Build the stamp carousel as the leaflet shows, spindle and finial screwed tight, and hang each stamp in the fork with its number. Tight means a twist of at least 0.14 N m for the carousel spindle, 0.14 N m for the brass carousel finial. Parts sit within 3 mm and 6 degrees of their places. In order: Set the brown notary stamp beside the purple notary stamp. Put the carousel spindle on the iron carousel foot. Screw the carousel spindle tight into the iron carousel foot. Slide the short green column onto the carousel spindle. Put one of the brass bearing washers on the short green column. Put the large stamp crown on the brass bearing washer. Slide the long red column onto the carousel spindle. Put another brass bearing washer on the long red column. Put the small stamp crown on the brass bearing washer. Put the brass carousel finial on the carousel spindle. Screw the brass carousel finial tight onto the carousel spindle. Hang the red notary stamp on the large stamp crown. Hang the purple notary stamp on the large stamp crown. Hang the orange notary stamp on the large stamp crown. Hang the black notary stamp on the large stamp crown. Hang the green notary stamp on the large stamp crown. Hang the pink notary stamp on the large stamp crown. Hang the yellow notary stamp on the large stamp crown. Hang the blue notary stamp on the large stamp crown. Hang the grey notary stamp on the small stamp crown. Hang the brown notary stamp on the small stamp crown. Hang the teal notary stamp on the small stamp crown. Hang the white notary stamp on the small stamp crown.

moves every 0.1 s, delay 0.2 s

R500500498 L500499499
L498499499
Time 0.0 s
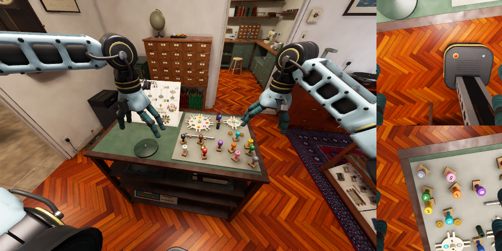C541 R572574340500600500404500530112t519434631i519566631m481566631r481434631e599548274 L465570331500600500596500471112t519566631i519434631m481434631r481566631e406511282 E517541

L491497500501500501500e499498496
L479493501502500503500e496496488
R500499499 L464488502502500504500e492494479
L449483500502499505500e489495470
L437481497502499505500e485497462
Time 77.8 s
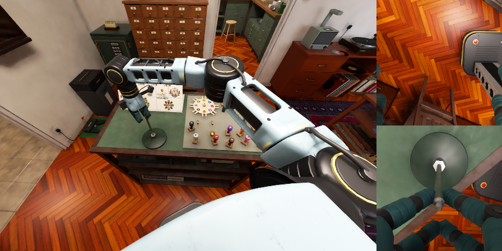C553 R452606343501600501567500426003t519490630i519510631m481505630r481495629e527547325 L377556237500600500590500544112t519566631i519434631m481434631r481566631e410514169 E474552

R499499509500564500500e493498495
R501499510500567500500
R503499510501568500500
R505499510501568500500
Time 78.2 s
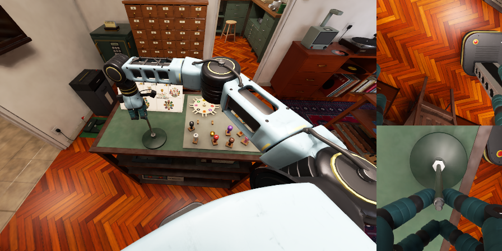C553 R451606346501600500509500400003t519490630i519510631m481505630r481495629e525547324 L377556237500600500590500544112t519566631i519434631m481434631r481566631e410514169 E474552

R508499509501568500500e501498501
R509499508500569500500e505497501
R511499506500569500500e506497503
R512499504500569500500e508499504
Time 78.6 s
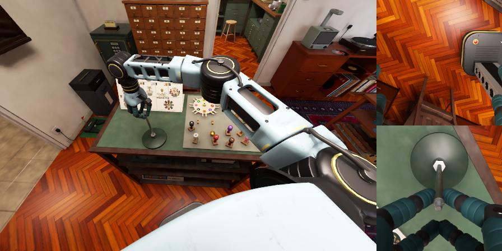C553 R452606350501600500434500425003t519490630i519510631m481505630r481495629e524547323 L377556237500600500590500544112t519566631i519434631m481434631r481566631e410514169 E474552

R513499502500568500500e509498505
R513499500500568500500e511497505
R513499497500568500500e512496505
R512499495500568500500e513495504
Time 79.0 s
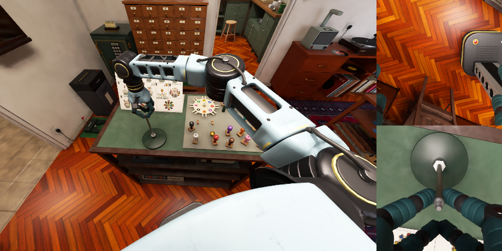C553 R456607351500600499400500496003t519490630i519510631m481505630r481495629e527547325 L377556237500600500590500544112t519566631i519434631m481434631r481566631e410514169 E474552

R511499493500568500500e510496504
R510499491500569500500e510495503
R508499490500569500500e508494502
R506499489500569500500e506494501
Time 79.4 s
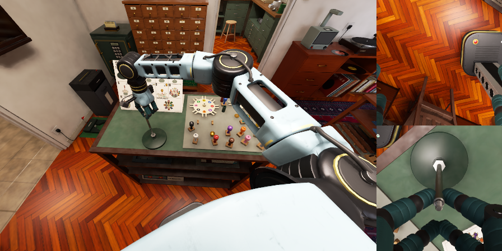C553 R459607350500600500428500570003t519490630i519510631m481505630r481495629e532545327 L377556237500600500590500544112t519566631i519434631m481434631r481566631e410514169 E474552

R503499488499568500500e503495500
R502499488499568500500e500496500
R499499489500568500500e499494498
R497499489500568500500e497496498
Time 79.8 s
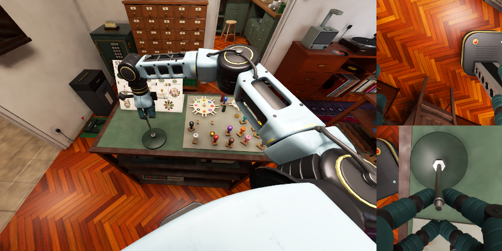C553 R460606346500600500501500600003t519490630i519510631m481505630r481495629e534542327 L377556237500600500590500544112t519566631i519434631m481434631r481566631e410514169 E474552

R495499490500569500500e494496497
R494499492500567501500e492495497
R494499494500558501500
R495499496500547500500t500515493i500476486m500480488r500520488
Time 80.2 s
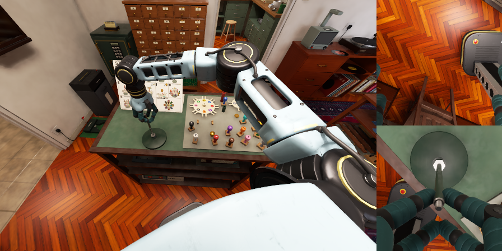C553 R459606343500600500573500568003t519490630i519510631m481505630r481495629e534541327 L377556237500600500590500544112t519566631i519434631m481434631r481566631e410514169 E474552

R497499497500529500500t500505498i500491496m500493497r500507497
Rt500499500i500501500m500501500r500499500
R501499499t500497500i500503500m500503500r500497500
R502499499500501500500t500495500i500505500m500505500r500495500
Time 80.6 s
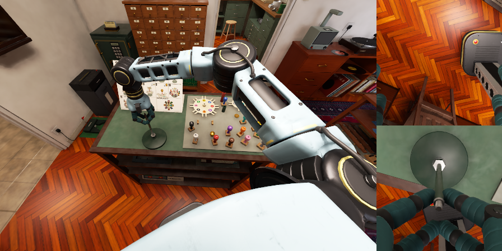C553 R457607342500600500597500524005t519489631i519510631m481506630r481494630e532540326 L377556237500600500590500544112t519566631i519434631m481434631r481566631e410514169 E474552

Rt500490500i500509500m500511501r500489501
Rt500492500m500511501r500489501
R501500500t500496500i500505500m500509501r500491501
hold
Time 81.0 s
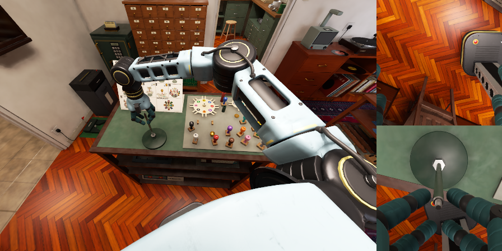C553 R457606342500600500598500522018t519482631i519517631m481513631r481487630e531540326 L377556237500600500590500544112t519566631i519434631m481434631r481566631e410514169 E474552

hold
hold
Rm500501500r500499500
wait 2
R504499500500488500500
R506499501500474500500
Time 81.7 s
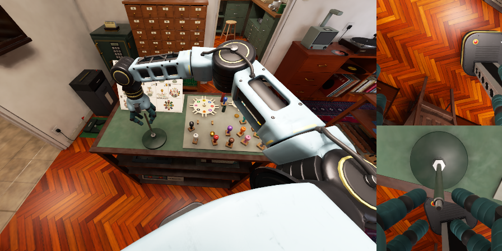C553 R457607342500600500598500522024t519480631i519520631m481520631r481480631e531540326 L377556237500600500590500544112t519566631i519434631m481434631r481566631e410514169 E474552

R508499503500456500500e507502502
R509499505500444501500e507502503
R509499507500436501500e507503503
R508499508500433500500e505504502
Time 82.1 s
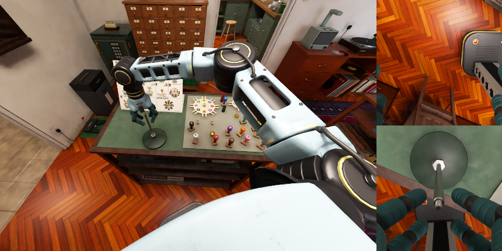C553 R458607342500600500589500546024t519480631i519520631m481520631r481480631e533541326 L377556237500600500590500544112t519566631i519434631m481434631r481566631e410514169 E474552

R506499509500432500500
R504499510500431500500
R501500510500431500500
R500500510500432500500e494507499
